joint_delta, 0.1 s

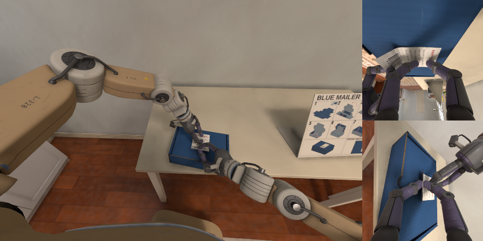R joints 31 31 -71 116 -4 -42 73, 393 1 886, 59 65 -48, 63 1 78, 0, tips 0 -6 145, 0 7 146. L joints 94 9 -118 75 -33 16 -10, 464 8 876, 6 -51 -86, 99 11 0, 15, tips 0 15 145, 0 -16 146. Torso joints 504. Base. Camera 97 17 1378, 66 15 -74, 22 -98 0

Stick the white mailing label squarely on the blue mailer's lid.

R503500502505494495506501t500497500i500503500 L493496496493500500498502t500502501i500500501 B500500500
